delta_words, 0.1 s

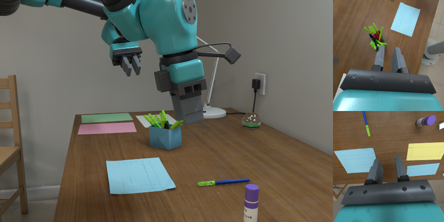R 43 139 627, 19 98 4, 30 -1 -95, 32. L -108 91 1091, 38 63 -67, -90 9 -43, 21. Camera 327, 0 21 98, 100 0 0

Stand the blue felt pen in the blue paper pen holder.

R right 9 down 40 away 37 tipaway 1 cw 1 tipright 3 L left 32 up 28 away 32 tipaway 0
